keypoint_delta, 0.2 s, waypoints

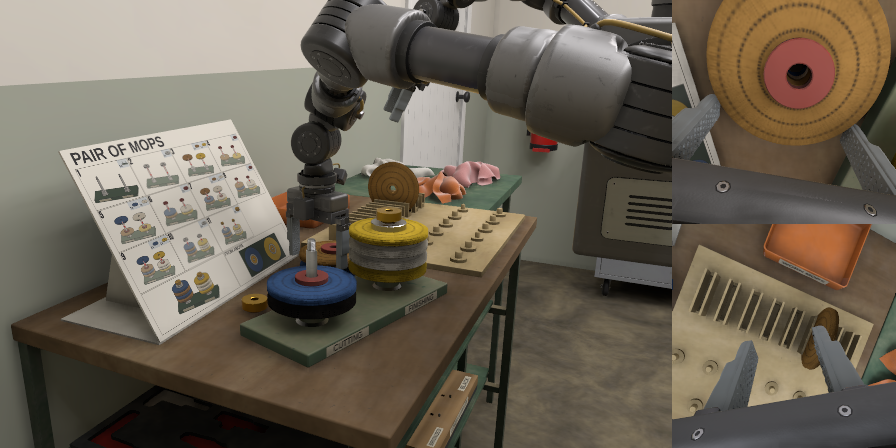R 123 134 1325, -37 91 18, -13 -24 96, 50. L -33 366 1044, 0 100 0, 74 0 -67, 108. Camera 405, 0 28 96, 100 0 0

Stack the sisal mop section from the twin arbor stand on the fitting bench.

R501500499 L500502498473500527527500473
